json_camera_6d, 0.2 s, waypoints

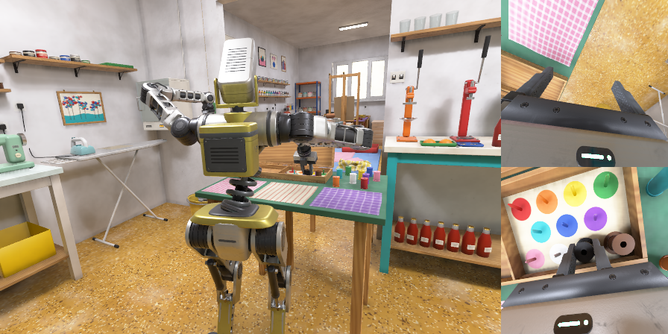R 304 28 1354, 25 78 57, 88 6 -47, 30. L -213 -154 1371, 5 97 23, -97 -1 26, 110. Base. Camera 399, -5 -97 -23
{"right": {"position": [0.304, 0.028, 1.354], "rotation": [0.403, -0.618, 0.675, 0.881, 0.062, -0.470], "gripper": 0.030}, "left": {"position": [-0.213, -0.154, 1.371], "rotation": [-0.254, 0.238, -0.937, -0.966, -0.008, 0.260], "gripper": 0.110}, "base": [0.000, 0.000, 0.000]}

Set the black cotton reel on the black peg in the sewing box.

{"right": {"position": [0.304, 0.028, 1.353], "rotation": [0.403, -0.618, 0.675, 0.881, 0.062, -0.470], "gripper": 0.045}, "left": {"position": [-0.213, -0.154, 1.371], "rotation": [-0.254, 0.238, -0.937, -0.966, -0.008, 0.260], "gripper": 0.110}, "base": [0.000, 0.000, 0.000]}
